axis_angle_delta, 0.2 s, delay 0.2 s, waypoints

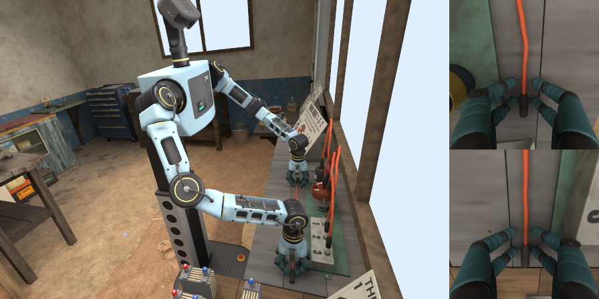R 464 -308 15, 0 0 -100, 100 3 0, 22, tips 18 -19 131, 19 19 131, -19 19 131, -19 -19 131. L 463 163 15, 0 0 -100, -100 1 0, 22, tips 18 19 131, 19 -19 131, -19 -19 131, -19 19 131. Base. Camera 483 -824 708, -32 84 -44, 95 30 -11

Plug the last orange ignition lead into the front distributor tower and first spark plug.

right position: 0.1 0.0 -0.1; rotation: -0.60 0.80 0.09 0.1; gripper: 2.0; thumb: 0.0 0.2 0.0; index: 0.0 -0.3 0.0; middle: 0.0 -0.2 0.0; ring: 0.0 0.3 0.0
left position: 0.1 0.1 -0.1; gripper: 2.1; thumb: 0.0 -0.2 0.0; index: 0.0 0.3 0.0; middle: 0.0 0.3 0.0; ring: 0.0 -0.3 0.0
base: 0.0 0.0 0.0
